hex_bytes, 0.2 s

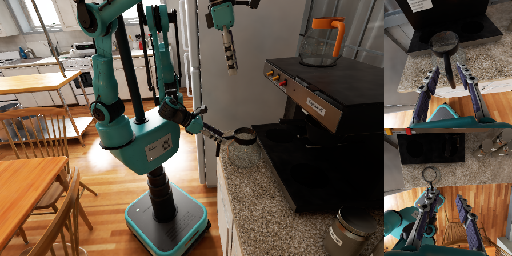R 110 160 596, 20 98 -5, -22 0 -98, 44. L 88 488 703, 80 60 7, 8 0 -100, 46. Camera 643, -4 52 85, 100 7 0

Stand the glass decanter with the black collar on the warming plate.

8008008008008008009F78037F88988008008009AF
